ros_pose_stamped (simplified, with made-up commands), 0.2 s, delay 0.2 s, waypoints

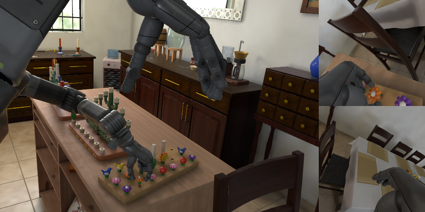R 440 -321 534, 0 0 -100, 100 0 0, 96, tips 15 -12 123, 21 106 124, 4 106 125, -13 107 122, -28 104 102. L 477 143 63, 0 1 -100, -98 18 0, 17, tips 15 -23 124, 15 -68 125, 7 -43 74, -10 -40 66, -21 -39 59. Base. Camera 352 -688 637, 19 92 -34, 98 -17 8
right_pose: {position: {x: 0.4402, y: -0.3207, z: 0.5336}, orientation: {x: -0.707, y: -0.707, z: 0.002, w: 0.001}}
right_gripper: {position: 0.0960}
right_thumb: {thumb_x: 0.0150, thumb_y: -0.0120, thumb_z: 0.1231}
right_index: {index_x: 0.0211, index_y: 0.1056, index_z: 0.1242}
right_middle: {middle_x: 0.0040, middle_y: 0.1063, middle_z: 0.1253}
right_ring: {ring_x: -0.0125, ring_y: 0.1067, ring_z: 0.1216}
right_little: {little_x: -0.0281, little_y: 0.1044, little_z: 0.1022}
left_pose: {position: {x: 0.4769, y: 0.1434, z: 0.0628}, orientation: {x: -0.639, y: 0.769, z: 0.002, w: 0.002}}
left_gripper: {position: 0.0174}
left_thumb: {thumb_x: 0.0149, thumb_y: -0.0233, thumb_z: 0.1241}
left_index: {index_x: 0.0152, index_y: -0.0681, index_z: 0.1254}
left_middle: {middle_x: 0.0066, middle_y: -0.0432, middle_z: 0.0743}
left_ring: {ring_x: -0.0097, ring_y: -0.0399, ring_z: 0.0658}
left_little: {little_x: -0.0211, little_y: -0.0389, little_z: 0.0594}
base: {forward: 0.0000, left: 0.0000, turn_left: 0.000}

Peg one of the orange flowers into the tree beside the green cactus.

right_pose: {position: {x: 0.4403, y: -0.3209, z: 0.5336}, orientation: {x: -0.707, y: -0.707, z: 0.000, w: 0.001}}
left_pose: {position: {x: 0.4648, y: 0.1755, z: 0.1141}, orientation: {x: -0.639, y: 0.769, z: 0.002, w: 0.002}}
left_gripper: {position: 0.0006}
left_thumb: {thumb_x: 0.0159, thumb_y: -0.0343, thumb_z: 0.1221}
left_index: {index_x: 0.0162, index_y: -0.0570, index_z: 0.1227}
left_middle: {middle_x: 0.0067, middle_y: -0.0433, middle_z: 0.0690}
left_ring: {ring_x: -0.0097, ring_y: -0.0398, ring_z: 0.0606}
left_little: {little_x: -0.0202, little_y: -0.0400, little_z: 0.0542}
base: {forward: -0.0003, left: 0.0004, turn_left: 0.000}
